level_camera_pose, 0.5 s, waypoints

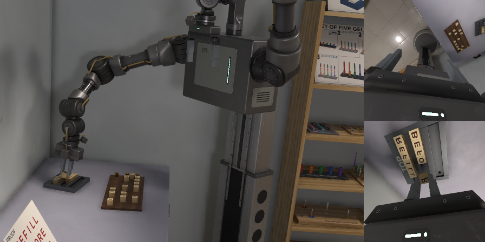R -434 739 1913, -14 99 4, 95 15 -27, 21. L 82 184 1609, 0 100 0, -63 0 77, 110. Camera 1562, 2 24 97, 100 -8 0
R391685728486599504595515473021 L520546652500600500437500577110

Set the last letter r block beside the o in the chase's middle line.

R391687728485599504596515476000 L520546652500600500436500577110
